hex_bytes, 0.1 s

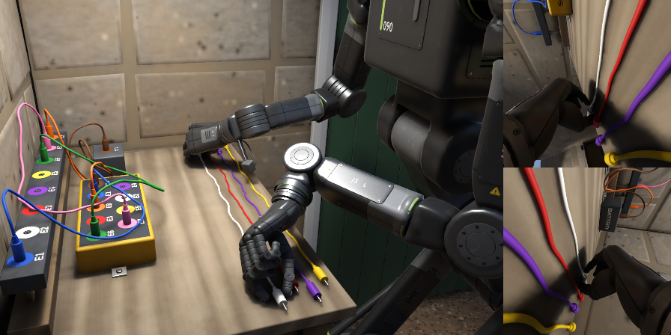R -137 449 1089, -24 60 76, -96 -1 -29, 11, tips 14 28 124, 15 65 125, 6 44 74, -10 40 66, -22 39 59. L 42 448 542, 24 61 -76, 95 0 30, 10, tips 14 -29 124, 15 -65 125, 6 -43 75, -10 -40 66, -21 -39 59. Base. Camera 460, 1 41 91, 100 -2 0

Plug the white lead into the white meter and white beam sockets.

800800800800800800EC67FD83B8007F77C7800800800800800800800800800800800800800800800800EBF7F37C17F5804837800800800800800800800800800800800800800
